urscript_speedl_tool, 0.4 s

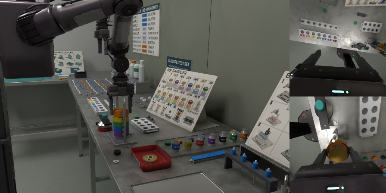R -103 322 1095, 0 100 0, 94 0 34, 71. L -232 88 1462, 0 100 0, 43 0 -90, 110. Base. Camera 454, 0 23 97, 100 -1 0

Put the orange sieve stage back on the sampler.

speedl(in_tool([0.000, 0.000, 0.010, 0.00, 0.00, -0.02]), a=5) # right
rq_move(46) # right
speedl(in_tool([0.000, 0.000, 0.000, 0.00, 0.00, 0.00]), a=5) # left
rq_move(0) # left
set_base([0.000, 0.000, 0.000])
